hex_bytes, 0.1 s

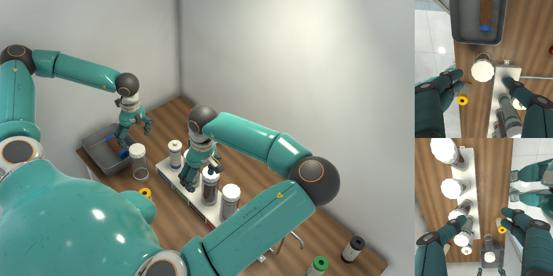R 11 826 606, -1 100 0, -74 0 -67, 61, tips 0 -40 146, 12 38 147, -12 38 147. L -212 916 836, 0 100 0, 74 0 67, 73, tips 0 45 145, 12 -45 147, -12 -44 147. Base. Camera 1128, 3 73 68, 100 -4 0

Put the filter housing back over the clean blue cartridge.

80080080080080080082B8008008008008008008008008007F67FC8928008008006AB800800800800800800800800800800800800
